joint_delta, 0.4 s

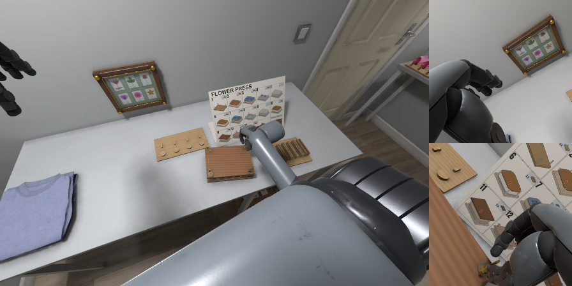R joints -20 18 2 117 13 -61 3, 437 -378 115, -1 -6 -100, 100 -4 -1, 3, tips 17 32 123, 25 58 123, 6 44 73, -13 40 65. L joints 67 74 -29 132 78 -101 67, 497 161 578, 0 0 -100, -100 0 0, 96, tips 17 13 122, 29 -106 123, 6 -107 125, -18 -107 121. Torso joints 814. Base. Head -28 55. Camera 114 -35 757, 50 -27 -82, -47 -88 0

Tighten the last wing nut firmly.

R510502506478496511501505t500497501i500505502m500500502r500500502 B500500500 E499500
